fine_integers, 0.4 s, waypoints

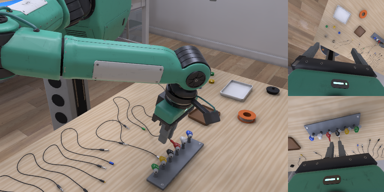R 456 -449 73, -22 8 -97, -36 -93 0, 15. L 500 -12 337, 0 0 -100, 0 -100 0, 110. Camera 572 -994 525, -26 81 -52, 95 31 0
45642,-44883,7311,-30264,5625,3548,1504,50048,-1158,33679,-31400,-1,31,11000

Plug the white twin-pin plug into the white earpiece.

44428,-45993,5735,-30828,6041,79,1504,50103,-1131,33651,-31408,-6,14,11000
